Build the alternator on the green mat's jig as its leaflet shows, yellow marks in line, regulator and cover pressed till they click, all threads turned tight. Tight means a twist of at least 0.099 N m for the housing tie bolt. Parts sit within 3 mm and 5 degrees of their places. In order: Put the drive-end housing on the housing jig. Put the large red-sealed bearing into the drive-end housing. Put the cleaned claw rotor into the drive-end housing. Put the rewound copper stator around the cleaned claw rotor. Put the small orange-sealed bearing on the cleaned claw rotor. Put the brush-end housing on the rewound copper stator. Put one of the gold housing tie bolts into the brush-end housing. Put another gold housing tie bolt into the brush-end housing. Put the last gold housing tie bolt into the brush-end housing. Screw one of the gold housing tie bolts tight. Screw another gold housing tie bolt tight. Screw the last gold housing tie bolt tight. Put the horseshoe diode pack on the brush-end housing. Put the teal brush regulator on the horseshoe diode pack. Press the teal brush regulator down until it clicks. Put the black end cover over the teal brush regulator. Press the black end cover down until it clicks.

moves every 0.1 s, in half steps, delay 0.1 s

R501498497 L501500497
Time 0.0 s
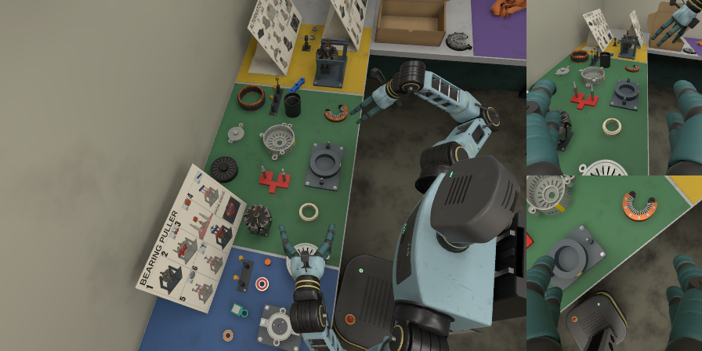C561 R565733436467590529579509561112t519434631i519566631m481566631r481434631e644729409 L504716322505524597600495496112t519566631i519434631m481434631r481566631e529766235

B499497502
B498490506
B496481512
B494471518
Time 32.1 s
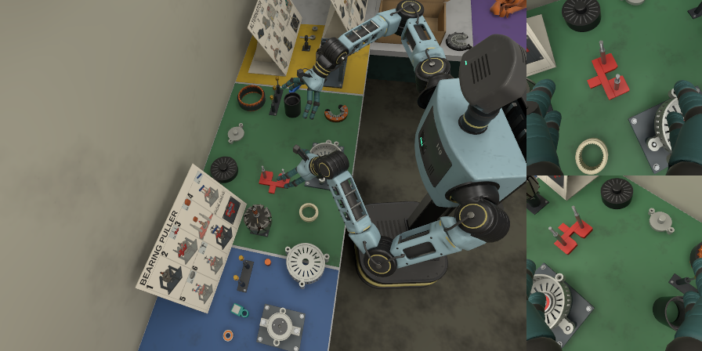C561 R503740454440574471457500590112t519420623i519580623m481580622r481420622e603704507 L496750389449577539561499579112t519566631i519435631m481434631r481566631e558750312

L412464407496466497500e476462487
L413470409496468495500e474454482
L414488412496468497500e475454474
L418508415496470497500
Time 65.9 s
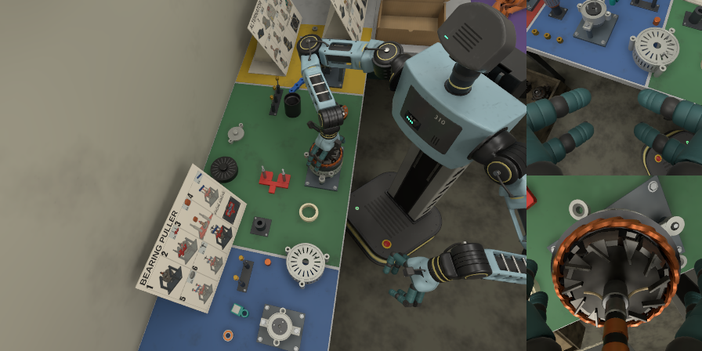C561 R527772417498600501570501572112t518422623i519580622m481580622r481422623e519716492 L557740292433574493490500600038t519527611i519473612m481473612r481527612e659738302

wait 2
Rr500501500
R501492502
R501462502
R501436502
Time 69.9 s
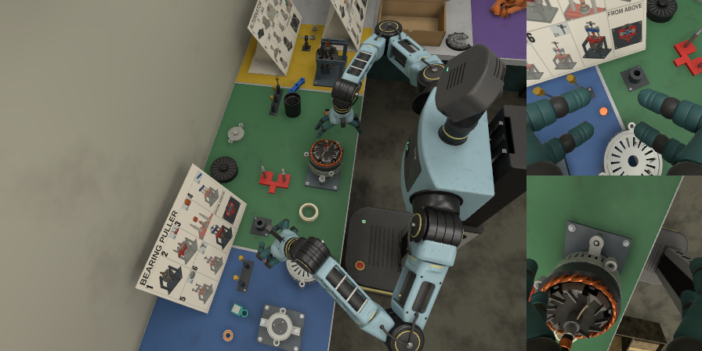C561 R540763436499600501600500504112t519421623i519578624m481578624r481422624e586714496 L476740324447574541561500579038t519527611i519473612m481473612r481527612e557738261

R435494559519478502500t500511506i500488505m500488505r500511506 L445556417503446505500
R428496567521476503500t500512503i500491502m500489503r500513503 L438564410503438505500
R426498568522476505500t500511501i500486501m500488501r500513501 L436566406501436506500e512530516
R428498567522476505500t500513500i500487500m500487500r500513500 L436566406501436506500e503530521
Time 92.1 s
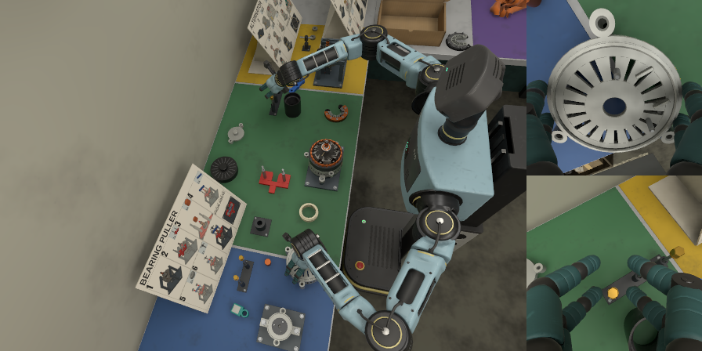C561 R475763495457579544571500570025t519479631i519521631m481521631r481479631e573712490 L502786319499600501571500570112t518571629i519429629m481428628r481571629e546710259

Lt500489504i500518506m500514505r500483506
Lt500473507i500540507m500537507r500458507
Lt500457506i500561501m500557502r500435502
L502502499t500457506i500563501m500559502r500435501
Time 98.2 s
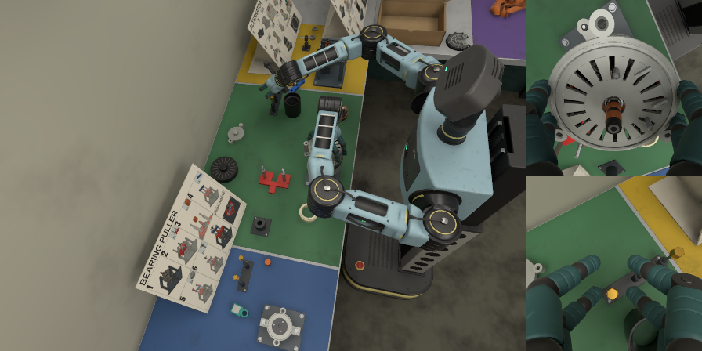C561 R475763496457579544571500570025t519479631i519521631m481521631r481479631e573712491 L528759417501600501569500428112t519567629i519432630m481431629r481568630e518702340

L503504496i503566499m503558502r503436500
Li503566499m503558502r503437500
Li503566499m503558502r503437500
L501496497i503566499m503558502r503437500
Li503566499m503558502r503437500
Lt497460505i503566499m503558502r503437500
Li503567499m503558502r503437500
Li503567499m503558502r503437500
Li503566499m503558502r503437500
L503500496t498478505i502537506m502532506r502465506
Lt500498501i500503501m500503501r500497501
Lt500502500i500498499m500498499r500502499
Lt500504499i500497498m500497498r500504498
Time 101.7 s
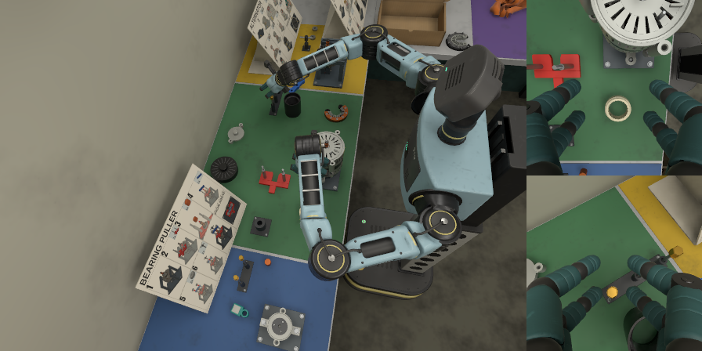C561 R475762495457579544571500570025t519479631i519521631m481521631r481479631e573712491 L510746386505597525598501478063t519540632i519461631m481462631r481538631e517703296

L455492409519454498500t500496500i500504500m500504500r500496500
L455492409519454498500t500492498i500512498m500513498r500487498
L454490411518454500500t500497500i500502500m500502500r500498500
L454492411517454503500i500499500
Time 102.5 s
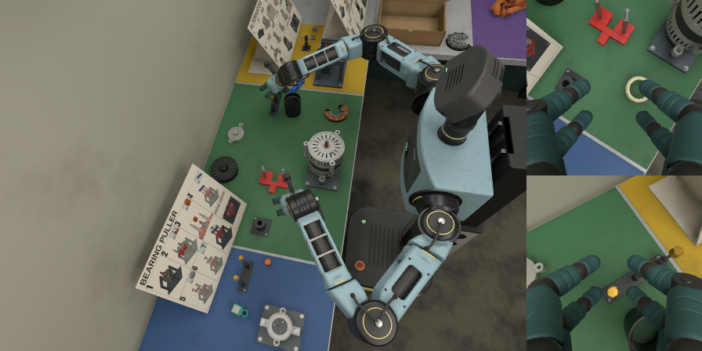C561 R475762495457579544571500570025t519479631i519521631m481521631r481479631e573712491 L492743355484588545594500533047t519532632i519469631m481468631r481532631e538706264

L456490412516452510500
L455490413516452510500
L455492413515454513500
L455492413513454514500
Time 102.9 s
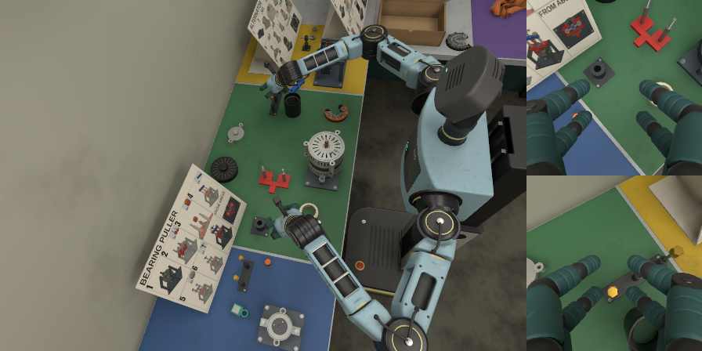C561 R475762495457579544571500570025t519479631i519521631m481521631r481479631e573712491 L484741340466582547581500559047t519532631i519468631m481468631r481532631e551706255

L458492416511456515500
L472492440508468512500
L485496469505482506500
hold
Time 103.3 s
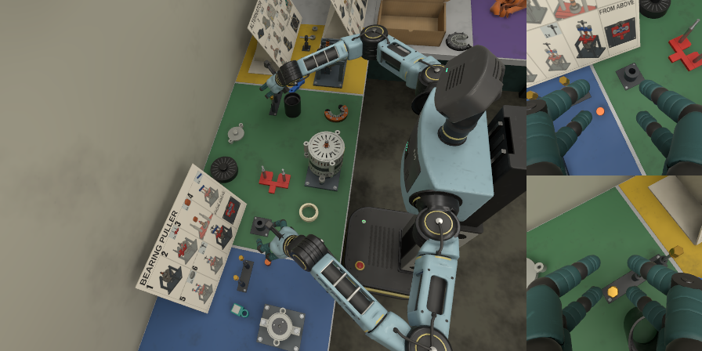C561 R475762495457579544571500570025t519479631i519521631m481521631r481479631e573712491 L476740326449575542564500577047t519532631i519468631m481468631r481532631e561705251

hold
hold
hold
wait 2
R504498498 L504498503
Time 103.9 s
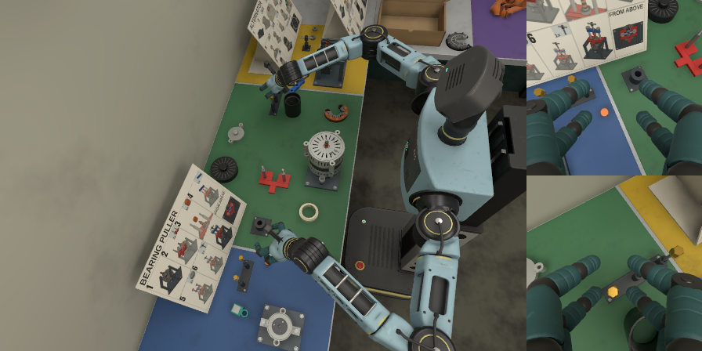C561 R475762495457579544571500570025t519479631i519521631m481521631r481479631e573712491 L475740324447574541561500579047t519532631i519468631m481468631r481532631e562705251

hold
hold
hold
R500520500
R496540502
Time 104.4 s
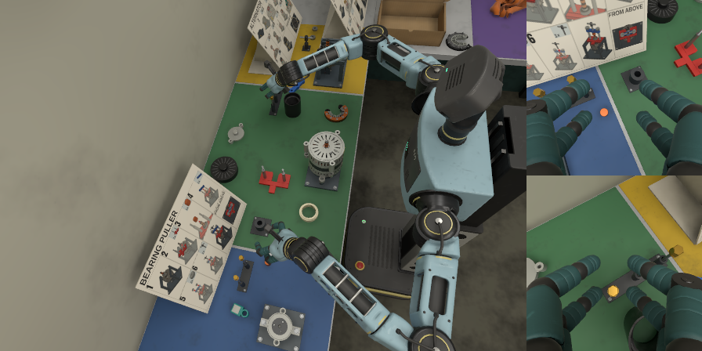C561 R476762495457579544571500570025t519479631i519521631m481521631r481479631e573712491 L475740325447574541561500579047t519532631i519468631m481468631r481532631e562705251

R498546501
R498534501
R503518501
R502506499498500501500
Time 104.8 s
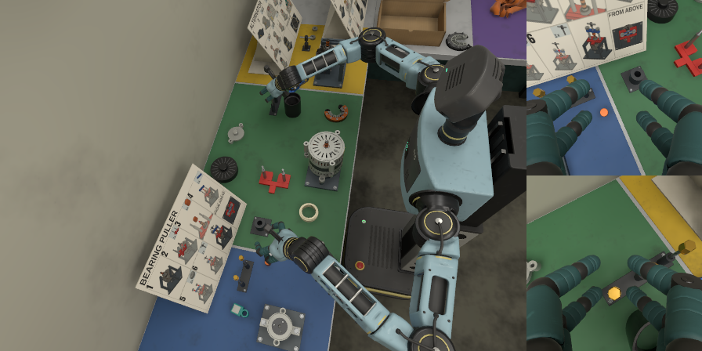C561 R475769495457579544571500570025t519479631i519521631m481521631r481479631e572715490 L475740325447574541561500579047t519532631i519468631m481468631r481532631e562705251

hold
Rt500505500i500495500m500495500r500504500
hold
Rt500506500i500495500m500495500r500504500
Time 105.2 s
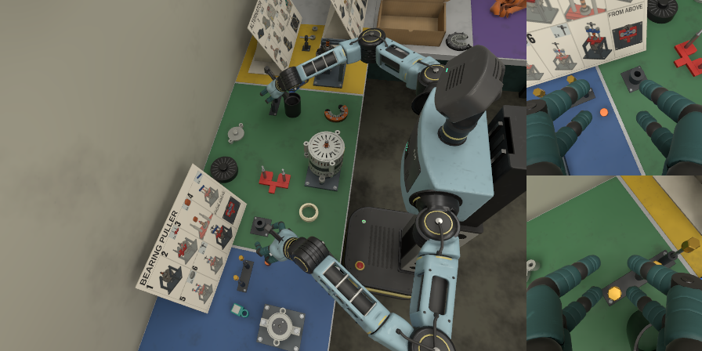C561 R475770495457579544571500570024t519480631i519520631m481520631r481480631e572715490 L475740325447574541561500579047t519532631i519468631m481468631r481532631e562705251

Rt500506500i500495500m500495500r500504500
Rt500506500i500495500m500495500r500504500
Rt500506500i500495500m500495500r500504500
Rt500506500i500495500m500495500r500504500
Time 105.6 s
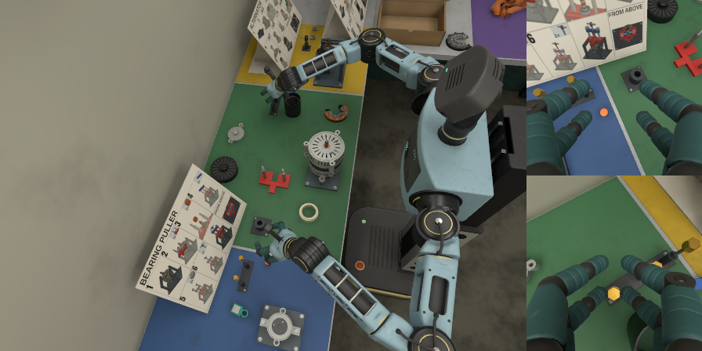C561 R475770495457579543571500570009t519488631i519514631m481514631r481485631e572715490 L475740325447574541561500579047t519532631i519468631m481468631r481532631e562705251

Rt500506500i500495500m500500499r500499500
Ri500495500r500499500
Ri500495500
Rt500508496i500488494m500486495r500514495
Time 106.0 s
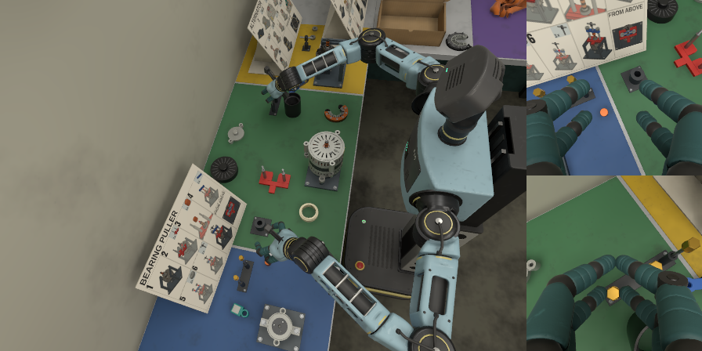C561 R475770495457579543571500570000t519494632i519509631m481513631r481484631e572715490 L475740325447574541561500579047t519532631i519468631m481468631r481532631e562705251

Rt500512493i500483490m500480491r500520491
Rt500505497i500494496m500491497r500509497
Rt500501499i500498498m500495499r500505498
hold
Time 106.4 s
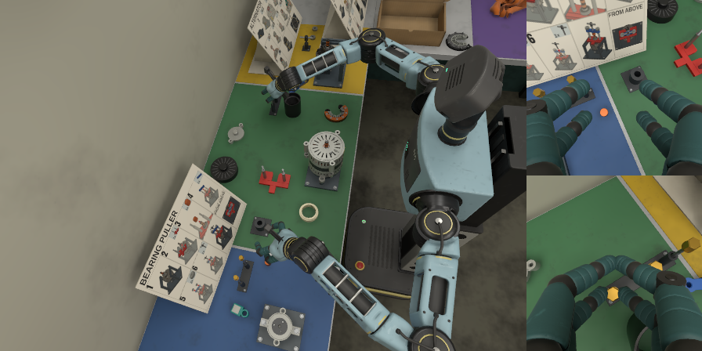C561 R475770495457579543571500570000t519496630i519507631m481511630r481486631e572715490 L475740325447574541561500579047t519532631i519468631m481468631r481532631e562705251

Rr500506498
hold
R503480501
R503444501
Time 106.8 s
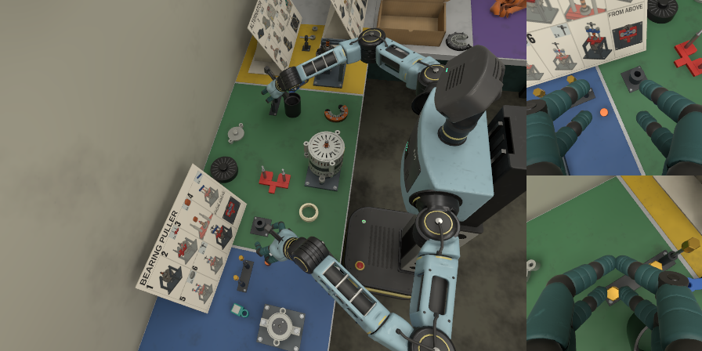C561 R475770495457579544571500570000t519495631i519508630m481512631r481485631e572715490 L475740325447574541561500579047t519532631i519468631m481468631r481532631e562705251

R502412499
R504396498
R507396488500498500500
R514404473500492500500
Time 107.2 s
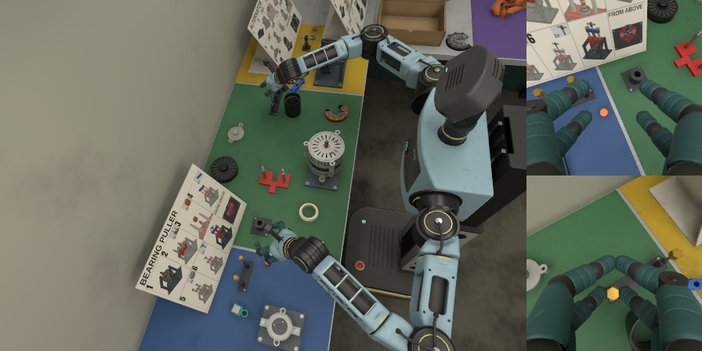C561 R475758495456579543571500570000t519495631i519508630m481512631r481485631e573711491 L475740325447574541561500579047t519532631i519468631m481468631r481532631e562705251

R523420451502484499500
R536436427500476500500
R544448406500470500500
R550454395500466500500
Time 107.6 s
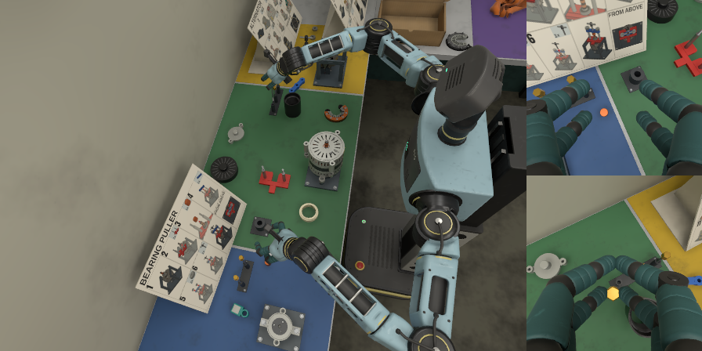C561 R478743488453579540565500576000t519495631i519508630m481512631r481485631e576707492 L475740325447574541561500579047t519532631i519468631m481468631r481532631e562705251

R552458389499466498500
R553460387499464498500
R552460385499464498500e502478499
R553460387499464498500
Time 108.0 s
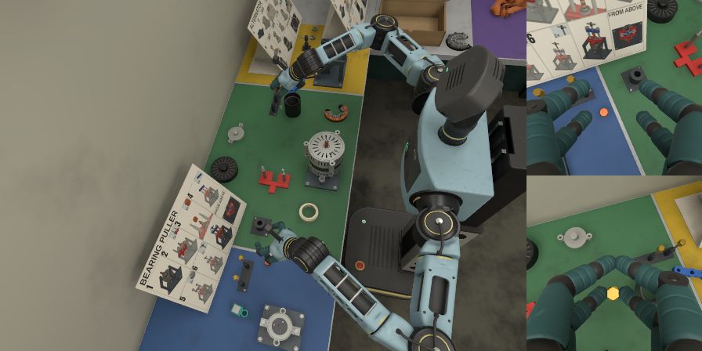C561 R486735469445578530548500587000t519495631i519508630m481512631r481485631e579705494 L475740325447574541561500579047t519532631i519468631m481468631r481532631e562705251

R553462387499464498500
R553462387499462498500
R553462387499462498500
R552460385499462498500
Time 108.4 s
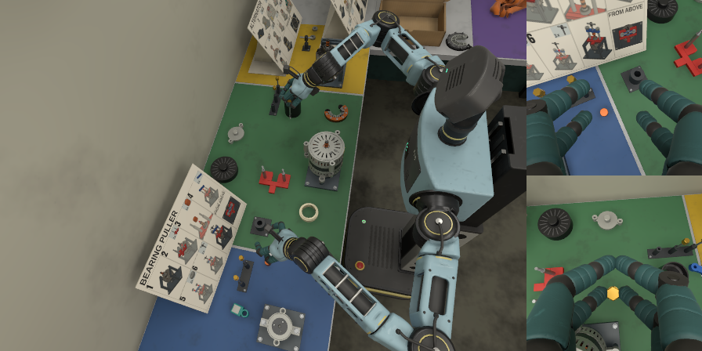C561 R495728449441578518529500596000t519495631i519508630m481512631r481485631e579701494 L475740325447574541561500579047t519532631i519468631m481468631r481532631e561705251

R550466390499464498500
R547480398499466498500
R539504418497472499500
R527534441497480499500
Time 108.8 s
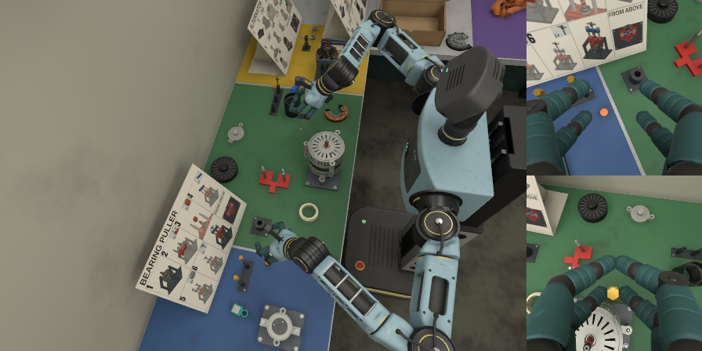C561 R503723430439579505508499600000t519495631i519508630m481512631r481485631e574698491 L475740325447574541561500579047t519532631i519468631m481468631r481532631e561705251

R517546465
hold
hold
hold
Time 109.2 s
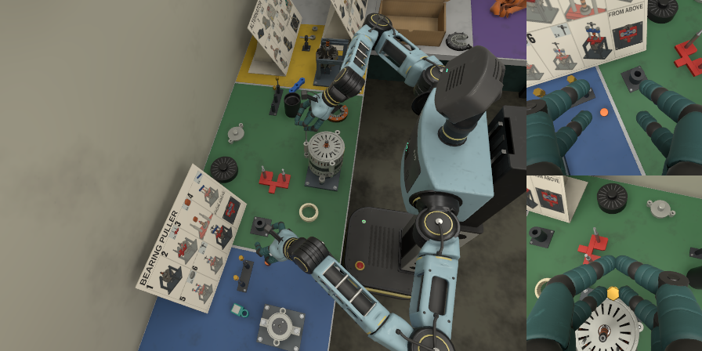C561 R506728422439579500499500600000t519495631i519508630m481512631r481485631e572700490 L475740325447574541561500579047t519532631i519468631m481468631r481532631e561705251

R504500500
hold
R503500501
hold
R501504502
R502506504
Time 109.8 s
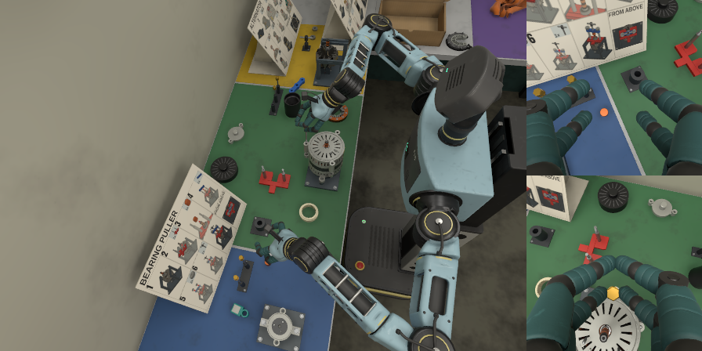C561 R506729421439579499499500600000t519495631i519508630m481512631r481485631e572701490 L475740325447574541561500579047t519532631i519468631m481468631r481532631e561705251

R502510504i500497499
R502510504
R504512503
R503510501
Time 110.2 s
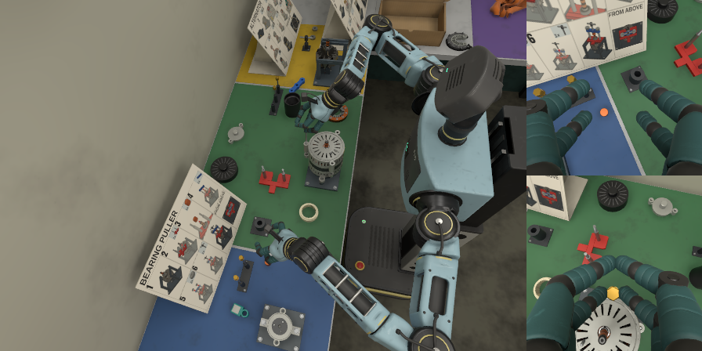C561 R506731422439579499499500600000t519495631i519508630m481512631r481485631e572701490 L475740325447574541561500579047t519532631i519468631m481468631r481532631e561705251

R503512501
R503510501
R503512501
R503510501
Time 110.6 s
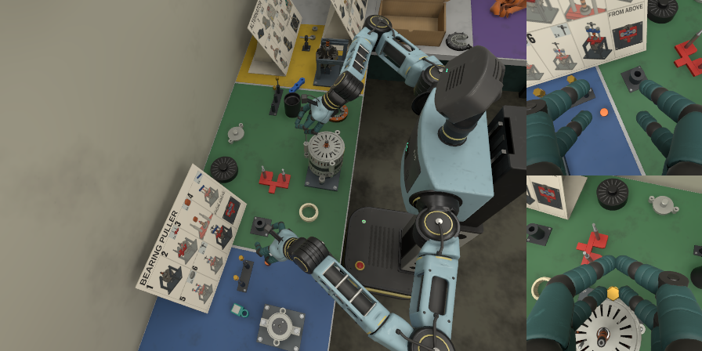C561 R506733422439579499499500600000t519495631i519508630m481512631r481485631e572702490 L475740325447574541561500579047t519532631i519468631m481468631r481532631e561705251

R503508501500498500500
hold
hold
hold
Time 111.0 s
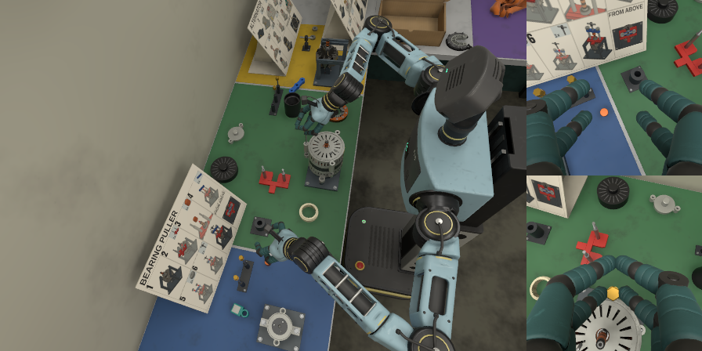C561 R506734422439579499498500600000t519495631i519508630m481512631r481485631e573703491 L475740325447574541561500579047t519532631i519468631m481468631r481532631e561705251

R503524501
R503548501
R503564501
R503566501
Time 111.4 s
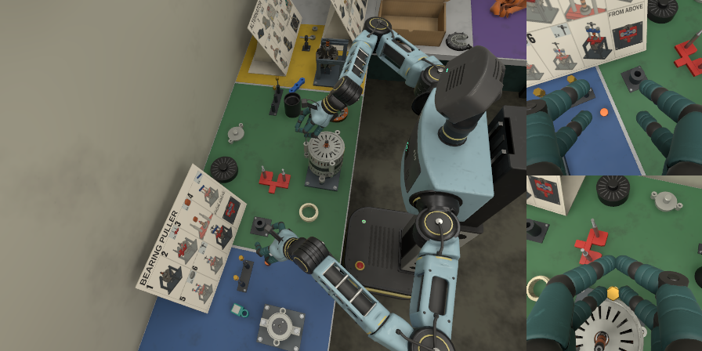C561 R506739422439579499498500600000t519495631i519508630m481512631r481485631e573705491 L475740325447574541561500579047t519532631i519468631m481468631r481532631e561705251

R503556501e503516501
R504542500
R504528500
R503520501
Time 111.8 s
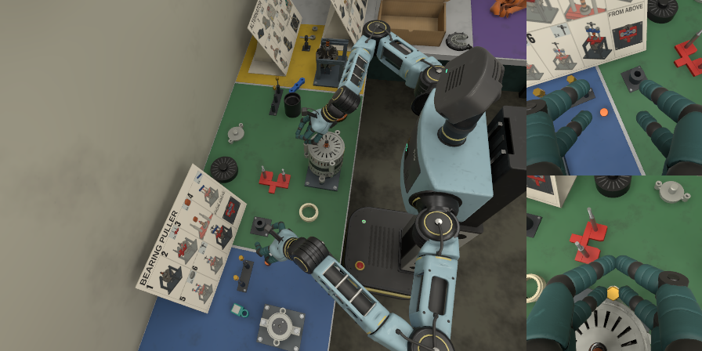C561 R506749422439579499498500600000t519495631i519508630m481512631r481485631e574708491 L475740325447574541561500579047t519532631i519468631m481468631r481532631e561706251

R503516501
R503514501
R503510501
Ri500496499
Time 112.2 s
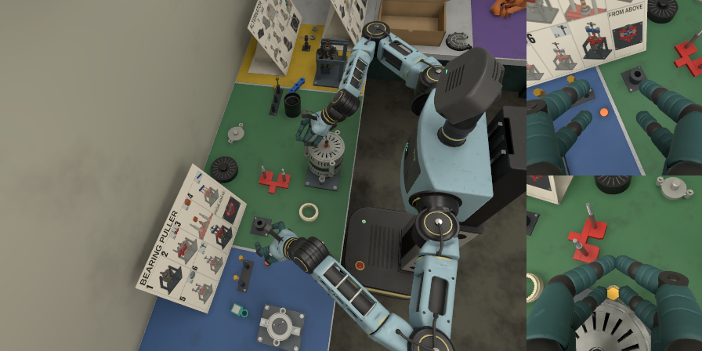C561 R506752422439579499498500600000t519495631i519508630m481512631r481485631e574709491 L475740325447574541561500579047t519532631i519468631m481468631r481532631e561706251

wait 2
Rt500500499i500498499m500495498r500505498
Rt500494500i500504500m500500499r500501499
Rt500487501i500510501m500506500r500496500
Rt500487501i500512501m500508500r500495500
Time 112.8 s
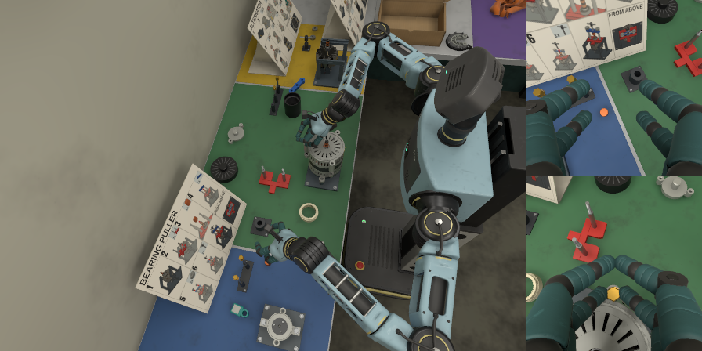C561 R506752422439579499498500600000t519493630i519508631m481512631r481485631e574710491 L475740325447574541561500579047t519532631i519468631m481468631r481532631e561706251

Ri500509500m500507500r500495500
Rm500504500
hold
hold
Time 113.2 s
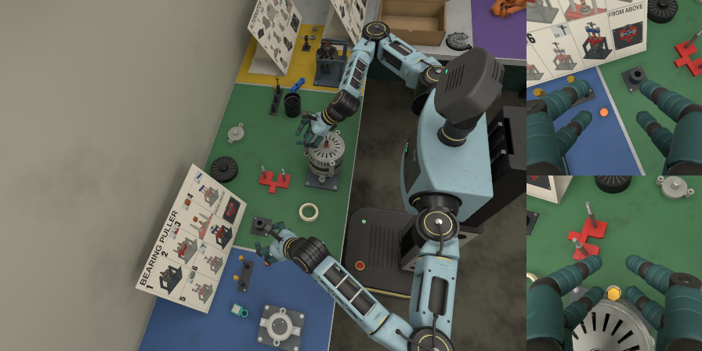C561 R506752422439579499498500600023t519480631i519520631m481520631r481480631e574710491 L475740325447574541561500579047t519532631i519468631m481468631r481532631e561706251

R503498501
hold
R503496501
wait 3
R499470507500502500500
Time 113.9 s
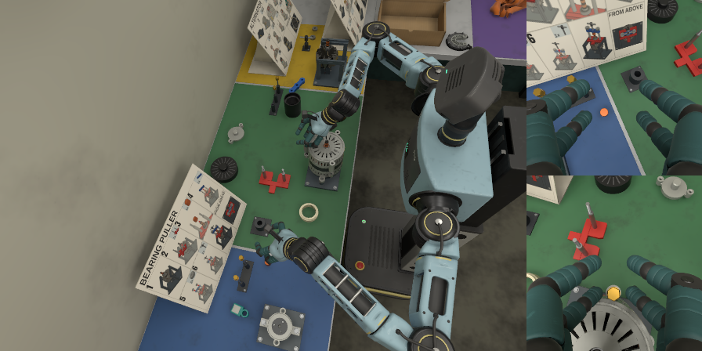C561 R506752422439579499498500600024t519480631i519520631m481520631r481480631e574710491 L475740325447574541561500579047t519532631i519468631m481468631r481532631e561706251

R497444517500506500500t500499500i500501500m500501500r500499500
R488442541500512500500
R482458564501518502500
R474486590501524502500
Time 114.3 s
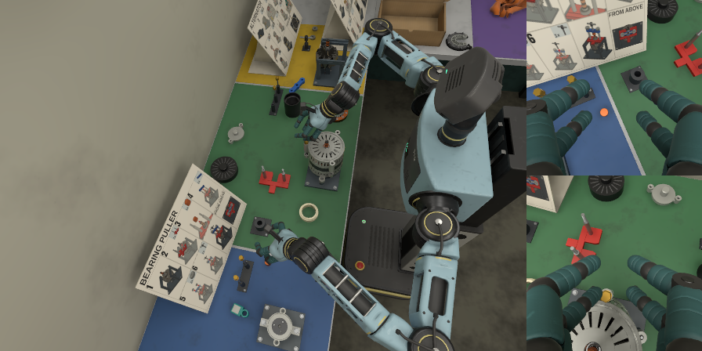C561 R505744426439579501502500600025t519479631i519521631m481521631r481479631e575707492 L475740325447574541561500579047t519532631i519468631m481468631r481532631e561706251

R468504606500528500500
R468518615500530500500
R466524616500532500500
R467526617501532502500
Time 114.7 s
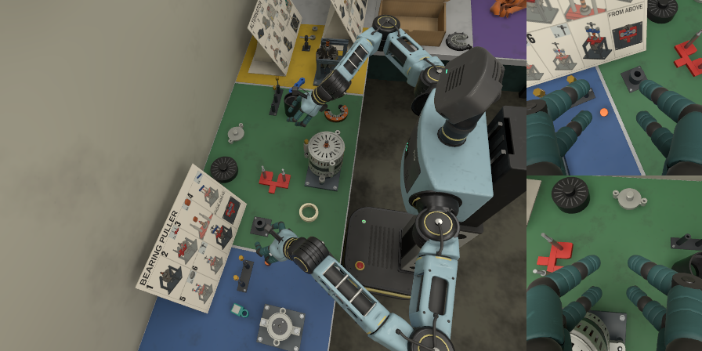C561 R499745444440579511519501598026t519479631i519521631m481521631r481479631e582707495 L475740325447574541561500579047t519532631i519468631m481468631r481532631e561706251

R466526616501532502500e524502509
R466526616501532502500
R466524616503532501500
R466526616503532501500
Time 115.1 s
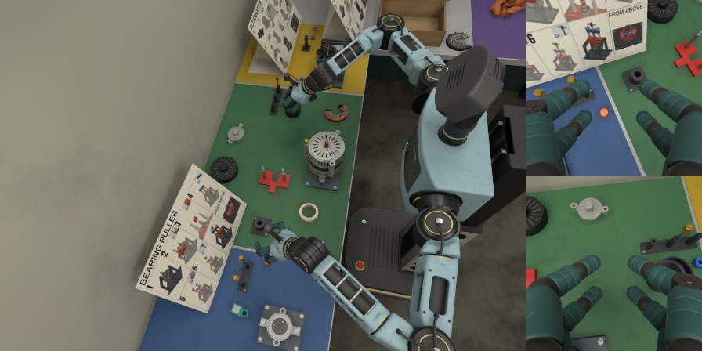C561 R493749465443579522537501593026t519479631i519521631m481521631r481479631e586708497 L475740325447574541561500579047t519532631i519468631m481468631r481532631e561705251

R464526616503532501500
R464524616501532502500
R466524616501532502500
R465524614501532502500
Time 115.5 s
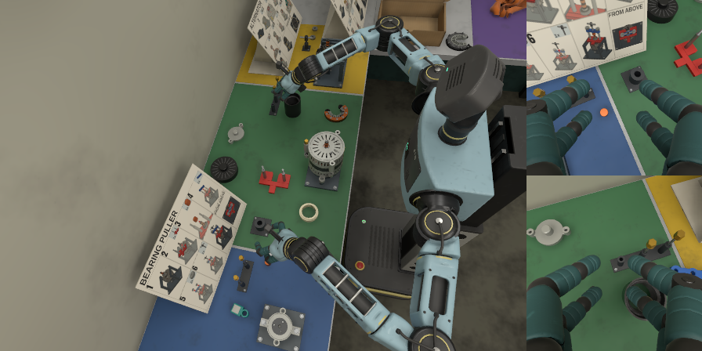C561 R486754485448579533554500584026t519479631i519521631m481521631r481479631e586709497 L475740325447574541561500579047t519532631i519468631m481468631r481532631e562705251

R466526611503530501500
R469534599503528501500
R474540581501522502500
R485530552501514502500
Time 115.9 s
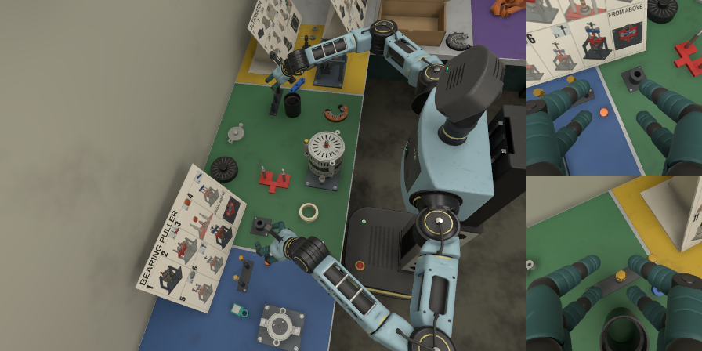C561 R481760504455579542568500573026t519479631i519521631m481521631r481479631e581711495 L475740325447574541561500579047t519532631i519468631m481468631r481532631e562705251

hold
hold
R502500499
hold
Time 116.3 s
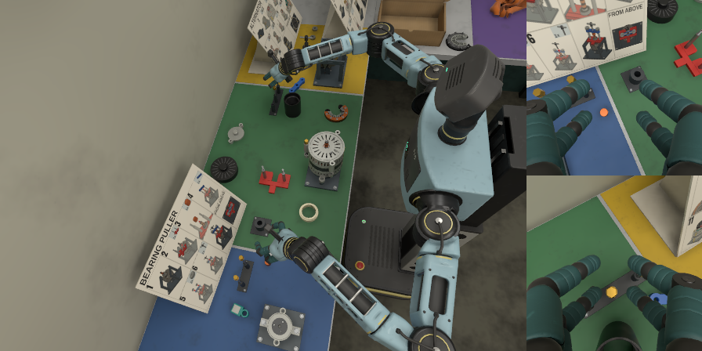C561 R479762509456579544571500570026t519479631i519521631m481521631r481479631e579713494 L475740325447574541561500579047t519532631i519468631m481468631r481532631e562705251

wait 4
R501498497
hold
hold
hold
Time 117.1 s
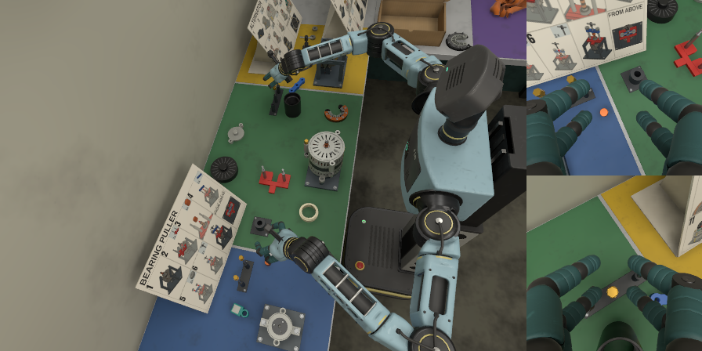C561 R479763509456579544571500571026t519479631i519521631m481521631r481479631e579713494 L475740325447574541561500579047t519532631i519468631m481468631r481532631e562705251

R499520498500502500500
R497540499
R497544499
R500532500500502500500e488504494
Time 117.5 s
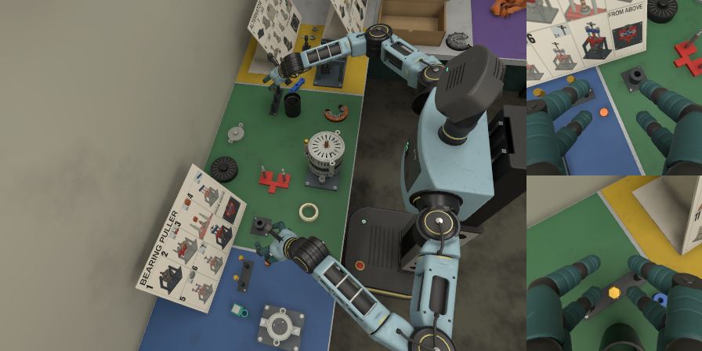C561 R478767509457579544572500570026t519479631i519521631m481521631r481479631e578714493 L475740325447574541561500579047t519532631i519468631m481468631r481532631e562705251

R502518499
hold
hold
Rt500506500i500495500m500494500r500505500
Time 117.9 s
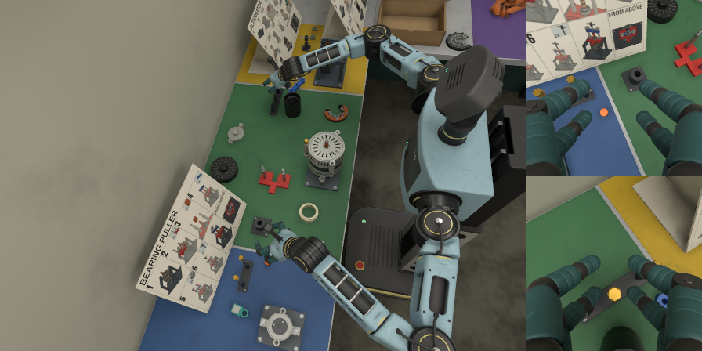C561 R478770509457579544572500569026t519479631i519521631m481521631r481479631e577714492 L475740325447574541561500579047t519532631i519468631m481468631r481532631e562705251

hold
Rt500506500m500494500r500505500
Rt500506500i500495500m500494500r500505500
Rt500506500i500495500m500494500r500505500
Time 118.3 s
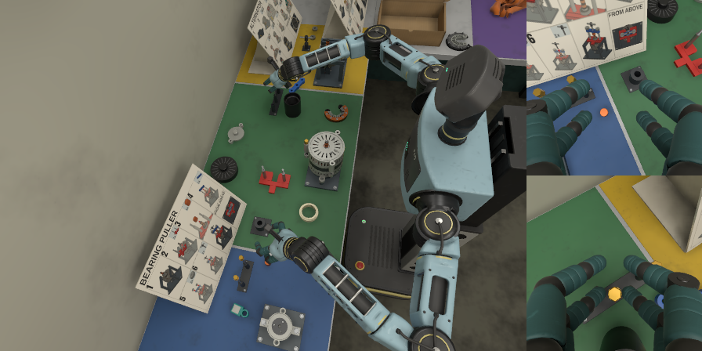C561 R478770509457579544572500569015t519486631i519516631m481515631r481484631e577714492 L475740325447574541561500579047t519532631i519468631m481468631r481532631e562705251

Rt500506500i500495500m500494500r500505500
Rt500506500i500495500m500499500r500500499
Rt500506499i500495500m500500499r500500499
Rt500504500i500495500
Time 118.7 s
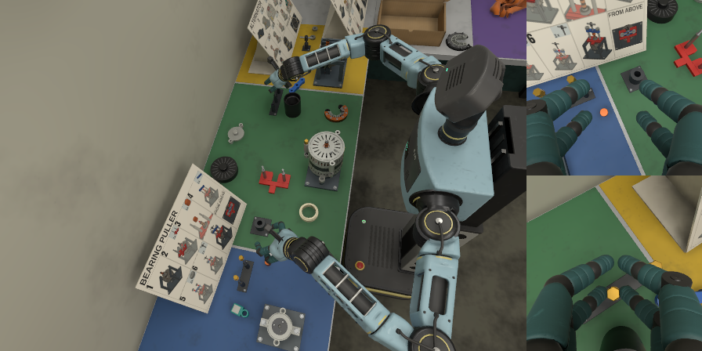C561 R478770508457579544572500569001t519493631i519511631m481513632r481485631e577714492 L475740325447574541561500579047t519532631i519468631m481468631r481532631e562705251

Ri500495500
Rt500501500i500499500m500498500
Rt500504498i500495498m500493498r500505499
hold
Rt500504498i500494497m500493498r500506498
